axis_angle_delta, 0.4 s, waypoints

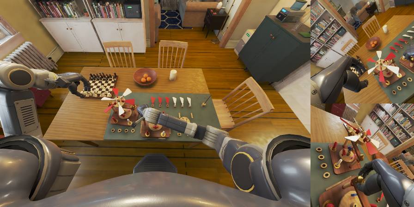R 414 89 207, 4 1 -100, 83 56 4, 20, tips 14 29 124, 23 63 125, 6 64 124, -10 43 56, -22 42 51. L 412 342 477, 0 0 -100, -99 17 0, 23, tips 15 -27 125, 24 -66 125, 6 -66 125, -10 -40 66, -21 -39 59. Base. Head 0 58. Camera 102 2 872, 53 0 -85, 0 -100 0

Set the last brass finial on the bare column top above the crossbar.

right position: 0.0 0.0 -0.3; rotation: 0.88 -0.32 -0.36 0.4; gripper: 0.5; thumb: 0.1 1.1 -0.3; index: -0.1 -0.5 -0.1; middle: 0.0 -0.5 -0.1; ring: 0.0 0.0 0.1; little: 0.1 -0.1 0.1
left position: 0.0 -0.1 0.0; rotation: -0.40 -0.91 -0.11 0.3; gripper: 2.4; thumb: 0.0 0.0 0.0; index: 0.0 0.0 0.0; middle: 0.0 0.0 0.0; ring: 0.0 0.0 0.0; little: 0.0 0.0 0.0
base: 0.0 0.0 0.0
